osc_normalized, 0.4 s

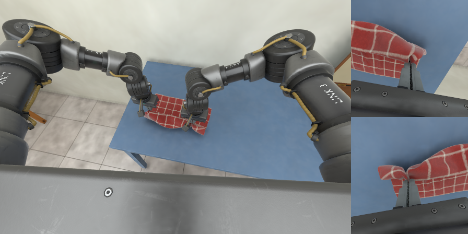R 457 -65 134, 17 -4 -99, 21 98 0, 2. L 518 158 140, 18 -3 -98, 21 98 0, 2. Base. Head 3 60. Camera 117 3 754, 50 3 -87, 5 -100 0

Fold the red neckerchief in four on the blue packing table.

[-0.088, 0.064, -0.087, -0.001, 0.019, -0.038, 0.99, -0.118, 0.077, -0.088, -0.018, -0.042, -0.038, 0.97, 0.000, 0.000, 0.000, 0.000, 0.000]
